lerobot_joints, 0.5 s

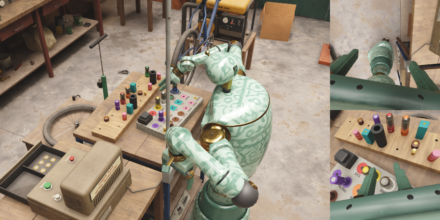R joints 109 86 -112 128 -124 44 14, 475 -310 161, 64 34 -69, 45 -89 -1, 37. L joints 84 126 -37 131 -118 153 -163, 151 452 334, 0 -1 -100, 90 -43 1, 110. Torso joints 347. Base. Camera -83 1302 1390, 24 -73 -64, -95 -31 0
{"right_j1.pos": 109.1, "right_j2.pos": 85.7, "right_j3.pos": -112.2, "right_j4.pos": 127.9, "right_j5.pos": -124.3, "right_j6.pos": 43.6, "right_j7.pos": 14.3, "right_grip.pos": 33, "left_j1.pos": 83.9, "left_j2.pos": 125.6, "left_j3.pos": -37.4, "left_j4.pos": 131.1, "left_j5.pos": -117.8, "left_j6.pos": 152.9, "left_j7.pos": -162.7, "left_grip.pos": 100, "t1.pos": 347.0, "forward.pos": 0.0, "left.pos": 0.0, "turn_left.pos": 0.0}

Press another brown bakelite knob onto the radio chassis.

{"right_j1.pos": 109.5, "right_j2.pos": 67.4, "right_j3.pos": -115.8, "right_j4.pos": 109.0, "right_j5.pos": -131.1, "right_j6.pos": 51.3, "right_j7.pos": 34.6, "right_grip.pos": 38, "left_j1.pos": 83.8, "left_j2.pos": 125.6, "left_j3.pos": -37.2, "left_j4.pos": 131.1, "left_j5.pos": -117.8, "left_j6.pos": 153.0, "left_j7.pos": -162.7, "left_grip.pos": 100, "t1.pos": 346.5, "forward.pos": 0.0, "left.pos": 0.0, "turn_left.pos": 0.0}
